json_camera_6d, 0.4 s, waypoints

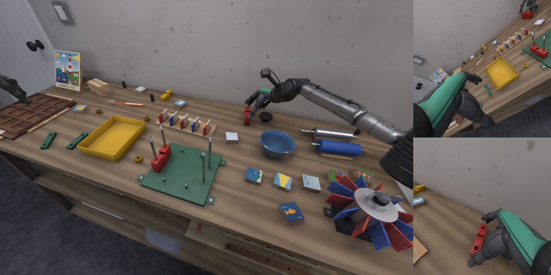R 180 -120 720, -51 59 62, 13 -66 74, 96, tips 15 -9 124, 24 103 125, 6 103 125, -10 40 66, -21 40 59. L -459 -57 366, -2 75 67, -32 63 -71, 96, tips 15 12 123, 23 -106 124, 6 -106 125, -10 -40 66, -21 -39 60. Base. Head -7 36. Camera 451, 1 -74 -67
{"right": {"position": [0.180, -0.120, 0.720], "rotation": [-0.847, -0.461, -0.264, 0.133, -0.665, 0.735], "gripper": 0.096, "thumb": [0.015, -0.009, 0.124], "index": [0.024, 0.103, 0.125], "middle": [0.006, 0.103, 0.125], "ring": [-0.010, 0.040, 0.066], "little": [-0.021, 0.040, 0.059]}, "left": {"position": [-0.459, -0.057, 0.366], "rotation": [0.948, 0.225, -0.226, -0.318, 0.627, -0.711], "gripper": 0.096, "thumb": [0.015, 0.012, 0.123], "index": [0.023, -0.106, 0.124], "middle": [0.006, -0.106, 0.125], "ring": [-0.010, -0.040, 0.066], "little": [-0.021, -0.039, 0.060]}, "base": [0.000, 0.000, 0.000], "head": [-0.121, 0.621]}

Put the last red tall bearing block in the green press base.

{"right": {"position": [0.181, -0.105, 0.734], "rotation": [-0.852, -0.456, -0.259, 0.133, -0.666, 0.734], "gripper": 0.096, "thumb": [0.015, -0.009, 0.124], "index": [0.024, 0.103, 0.125], "middle": [0.006, 0.104, 0.125], "ring": [-0.010, 0.040, 0.066], "little": [-0.021, 0.040, 0.059]}, "left": {"position": [-0.459, -0.056, 0.366], "rotation": [0.948, 0.225, -0.226, -0.318, 0.627, -0.711], "gripper": 0.096, "thumb": [0.015, 0.012, 0.123], "index": [0.023, -0.106, 0.124], "middle": [0.005, -0.106, 0.125], "ring": [-0.010, -0.040, 0.066], "little": [-0.021, -0.039, 0.060]}, "base": [0.000, 0.000, 0.000], "head": [-0.123, 0.621]}
